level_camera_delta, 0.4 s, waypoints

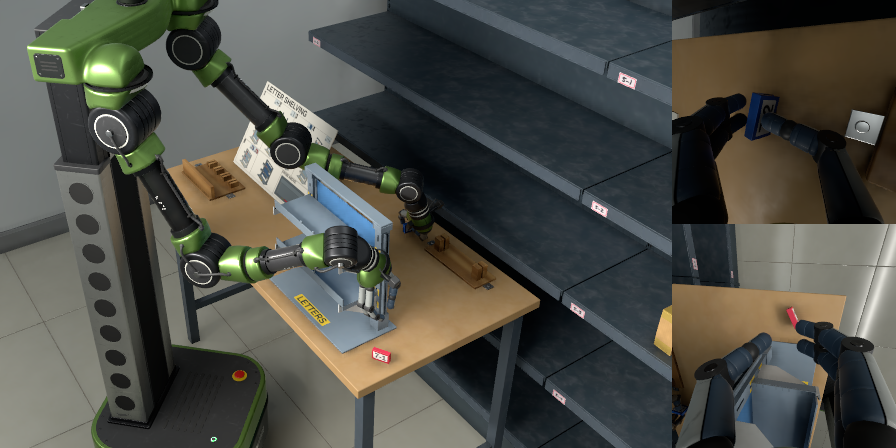R 107 1252 1464, 22 98 -4, -73 14 -67, 26, tips 0 -22 145, 12 21 147, -12 21 147. L 232 1412 2001, -3 81 59, 54 51 -67, 18, tips 0 -13 132, 12 -47 147, -12 -48 146. Base. Camera 1421, 0 57 82, 100 0 0

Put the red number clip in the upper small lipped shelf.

R500500500500500500499t500500500i500500500m500500500 L500501500500500500496t500500501i500509500m500509500 B500500500
